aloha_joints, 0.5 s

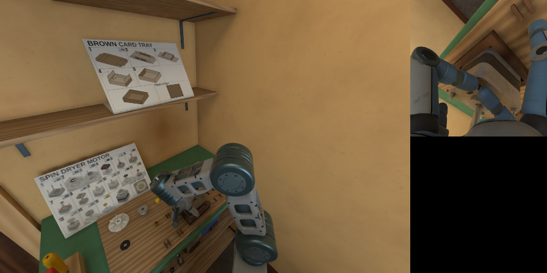R joints 40 -95 13 119 38 57 4, 444 27 98, 14 -38 -91, 94 35 0, 7, tips 0 -13 127, 100 0 155, 0 12 126, -99 0 155. Torso joints 581. Base. Camera 24 129 728, 80 -33 -50, -38 -93 0
[0.702, -1.659, 0.221, 2.079, 0.655, 0.988, 0.074, 0.04, 0.000, -0.013, 0.127, 0.100, 0.000, 0.155, 0.000, 0.012, 0.126, -0.099, 0.000, 0.155, 0.581, 0.000, 0.000, 0.000]

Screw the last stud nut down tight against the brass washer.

[0.719, -1.702, 0.153, 2.159, 0.644, 0.899, -0.090, 0.07, 0.000, -0.015, 0.128, 0.123, 0.000, 0.139, 0.000, 0.016, 0.128, -0.122, 0.000, 0.140, 0.581, 0.000, 0.000, 0.000]
